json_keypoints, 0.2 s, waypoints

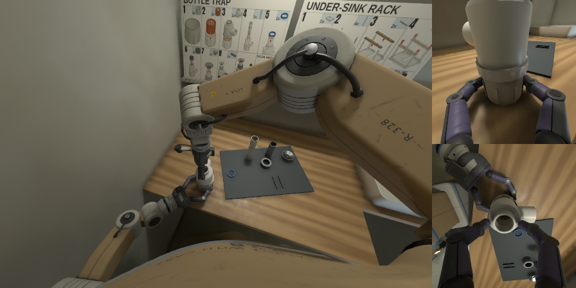R 373 2 147, 0 0 -100, 98 -21 0, 50, tips 0 -33 146, 0 33 146. L 370 8 27, 50 -85 -17, -86 -51 0, 61, tips 0 38 146, 0 -40 147. Base. Camera 93 -8 637, 63 -8 -77, -12 -99 0
{"right": {"points": [372.6, 3.0, 267.1, 339.0, 9.9, 147.0, 406.9, -5.0, 147.2], "thumb": [0.0, -32.9, 146.4], "index": [0.0, 33.2, 146.2]}, "left": {"points": [310.6, 110.4, 47.6, 335.6, -12.0, 26.9, 405.3, 28.9, 27.0], "thumb": [0.0, 37.9, 145.7], "index": [0.0, -39.6, 146.5]}, "base": [0.0, 0.0, 0.000]}

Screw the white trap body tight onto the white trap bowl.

{"right": {"points": [372.7, 3.1, 267.3, 338.9, 9.9, 147.2, 407.0, -4.8, 147.4], "index": [0.0, 33.0, 146.2]}, "left": {"points": [310.4, 110.5, 47.9, 341.9, -8.0, 27.0, 398.6, 25.3, 27.2], "thumb": [0.0, 15.7, 140.6], "index": [0.0, -4.5, 137.4]}, "base": [0.2, 0.0, 0.000]}
